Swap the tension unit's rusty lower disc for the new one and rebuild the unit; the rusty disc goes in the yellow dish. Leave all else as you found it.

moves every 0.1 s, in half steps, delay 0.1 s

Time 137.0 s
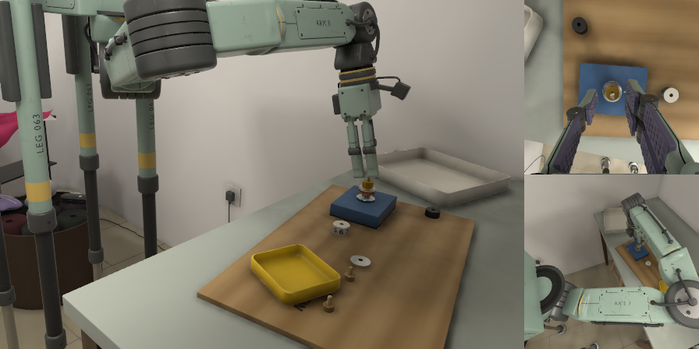C520 R553560437524596487452500412034e473506383

R498514500500498500500
R498504500500496500500
R500500500
hold
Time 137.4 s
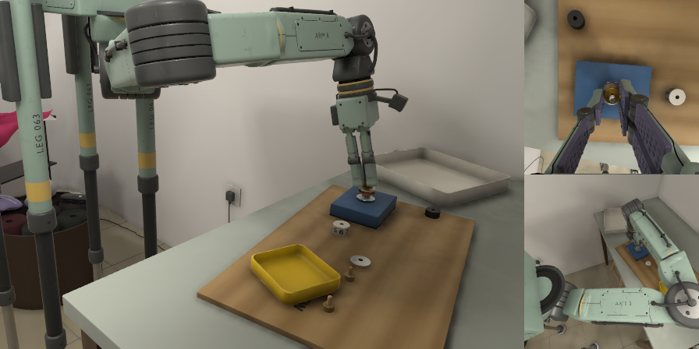C520 R553564437524596487452500412019e473508382

hold
hold
R500486500
R500468500e496476504
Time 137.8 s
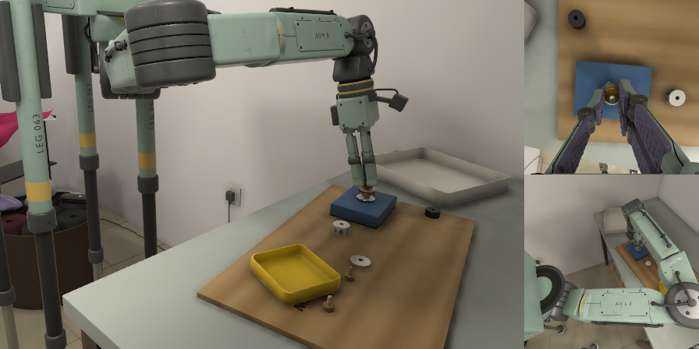C520 R553564437524596487453500412018e473509382

R500452500
R500444498
R504454488
R510468474
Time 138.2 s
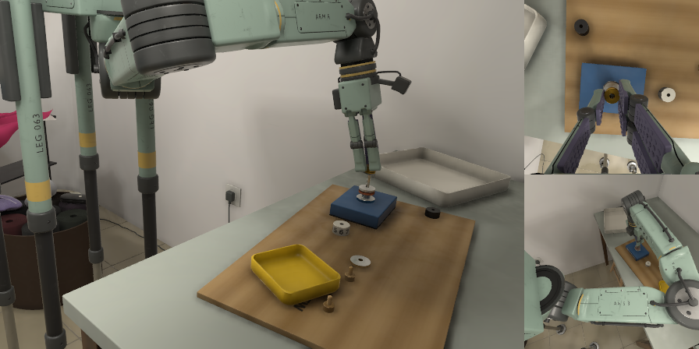C520 R553555437524596487453500412018e472504383

R516484454
R524490434
R528498420e478506490
R528506418
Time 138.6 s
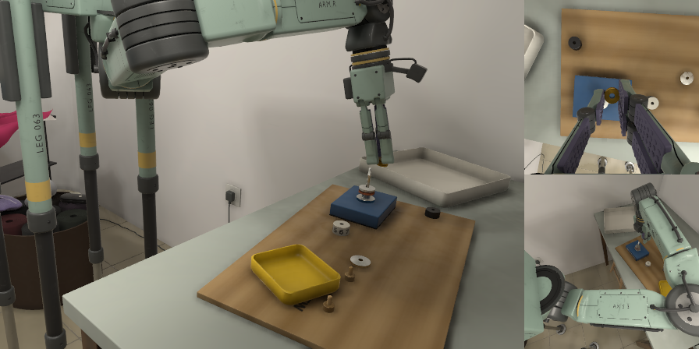C520 R556551430524596487453500412018e470504382

R524520428
R520538442
R512562464
R506578482e498536492
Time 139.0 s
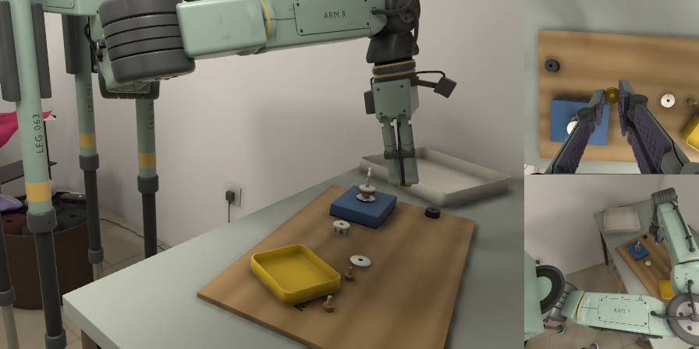C520 R561555412524596488453500412018e467508380

R502580494e496536492
R500572500e498532494
R500556502
R500538502
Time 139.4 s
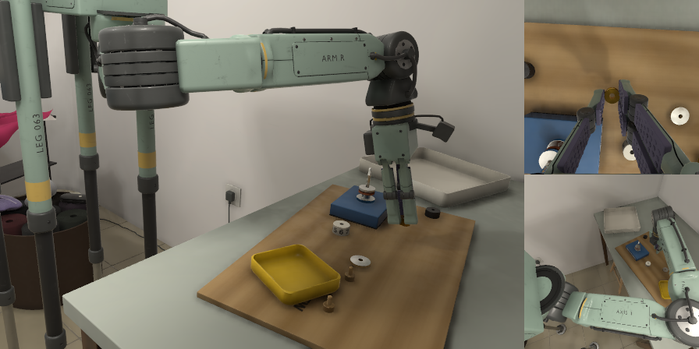C520 R562571410524596487453500412018e466516378

R500520500
R500510500500500500510
hold
hold
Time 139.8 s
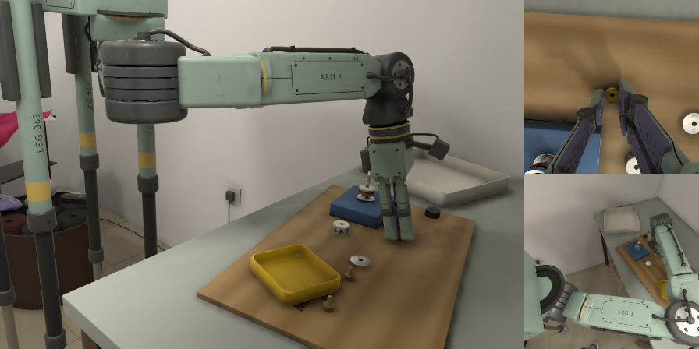C520 R562577410524596487453500412019e466519378

hold
hold
hold
R500486500500500500516
R500468500
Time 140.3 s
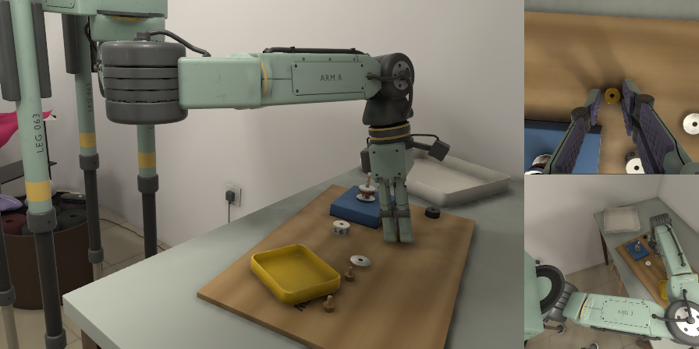C520 R562577410524596487453500412028e466519378

R500446500502500504500
R500430500504500508500e512462510
R500418506506500510500e516454514
R496414514506500512500e522452518
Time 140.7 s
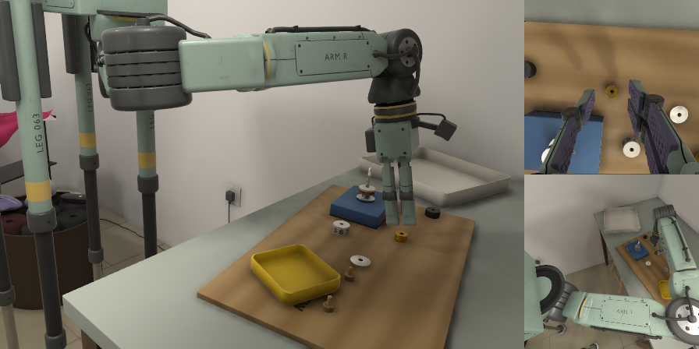C520 R562566410522597489453500412044e467514379

R490430532506500514500
R484452552508500516500
R478478574508500514500
R472494588506500514500e530490516
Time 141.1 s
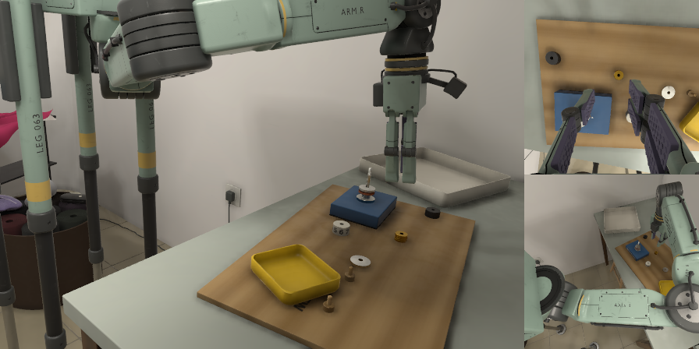C520 R560551417512599494453500412044e472506382

R472506582506500512500e528492516
R478514566506500512500e524498512
R486522542506500510500
R494522522504500508500
